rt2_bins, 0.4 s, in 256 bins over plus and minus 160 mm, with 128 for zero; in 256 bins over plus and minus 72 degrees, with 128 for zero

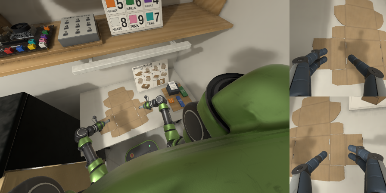R 465 -191 133, 49 17 -85, 8 -99 -15, 53, tips 0 -36 145, 12 34 147, -12 34 147. L 467 189 132, 49 -18 -86, -9 -98 15, 52, tips 0 35 145, 12 -34 147, -12 -34 147. Base. Head -25 59. Camera 93 -29 981, 46 -22 -86, -43 -90 0

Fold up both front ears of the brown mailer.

0 128 128 110 128 128 128 148 128 128 128 128 128 128 128 128 128 128 128 110 128 128 128 150 128 128 128 128 128 128 128 128 128 128 128 128 128 128
